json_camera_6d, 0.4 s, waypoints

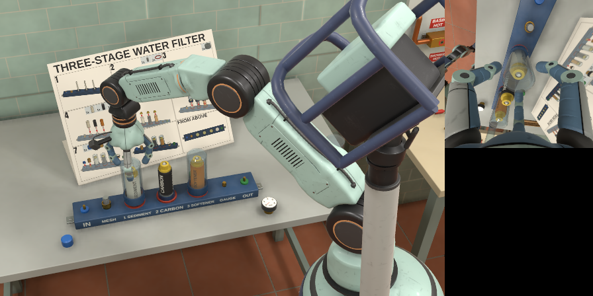R -243 47 1628, 0 76 65, -7 -65 76, 67, tips 0 -41 147, 36 20 146, -36 21 147. Base. Camera 1266, 1 -76 -65
{"arm": {"position": [-0.243, 0.047, 1.628], "rotation": [-0.997, 0.049, -0.056, -0.075, -0.651, 0.756], "gripper": 0.067, "thumb": [0.000, -0.041, 0.147], "index": [0.036, 0.020, 0.146], "middle": [-0.036, 0.021, 0.147]}, "base": [0.000, 0.000, 0.000]}

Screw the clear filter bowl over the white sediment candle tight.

{"arm": {"position": [-0.243, 0.047, 1.628], "rotation": [-0.608, 0.517, -0.603, -0.794, -0.396, 0.461], "gripper": 0.067, "thumb": [0.000, -0.041, 0.147], "index": [0.036, 0.021, 0.146], "middle": [-0.036, 0.021, 0.147]}, "base": [0.000, 0.000, 0.000]}
